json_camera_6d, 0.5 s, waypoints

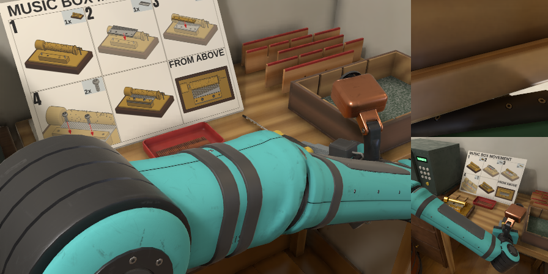R 173 29 856, -64 -23 73, -75 37 -54, 34. Camera 524, -2 -83 -56
{"arm": {"position": [0.173, 0.029, 0.856], "rotation": [0.148, 0.897, 0.416, -0.755, 0.375, -0.538], "gripper": 0.034}}

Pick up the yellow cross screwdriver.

{"arm": {"position": [0.174, 0.028, 0.856], "rotation": [0.141, 0.901, 0.411, -0.783, 0.356, -0.511], "gripper": 0.047}}
